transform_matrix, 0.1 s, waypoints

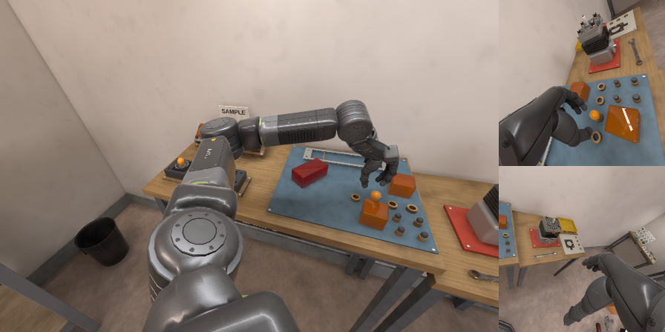R 434 -58 336, 0 0 -100, 100 0 0, 96, tips 15 -12 123, 21 106 124, 4 106 125, -13 107 122, -28 104 102. L 513 363 79, 0 0 -100, -99 14 0, 34, tips 15 -23 124, 24 -71 126, 6 -71 125, -10 -40 66, -22 -39 59. Base. Head 69 36. Camera 66 84 484, 24 76 -61, 93 -36 -8
right matrix: 0.002 1.000 -0.003 0.434 1.000 -0.002 -0.003 -0.058 -0.003 -0.003 -1.000 0.336; gripper: 0.096; thumb: 0.015 -0.012 0.123; index: 0.021 0.106 0.124; middle: 0.004 0.106 0.125; ring: -0.013 0.107 0.122; little: -0.028 0.104 0.102
left matrix: -0.135 -0.991 0.000 0.513 -0.991 0.135 -0.004 0.363 0.004 -0.001 -1.000 0.079; gripper: 0.034; thumb: 0.015 -0.023 0.124; index: 0.024 -0.071 0.126; middle: 0.006 -0.071 0.125; ring: -0.010 -0.040 0.066; little: -0.022 -0.039 0.059
base: 0.000 0.000 0.000
head: 1.201 0.621

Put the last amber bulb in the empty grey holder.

right matrix: 0.001 1.000 -0.001 0.434 1.000 -0.001 0.000 -0.058 0.000 -0.001 -1.000 0.336
left matrix: -0.157 -0.988 0.001 0.530 -0.988 0.157 -0.002 0.351 0.002 -0.001 -1.000 0.066; gripper: 0.033; ring: -0.010 -0.040 0.065; little: -0.021 -0.039 0.059
base: 0.000 0.000 0.001
head: 1.194 0.622
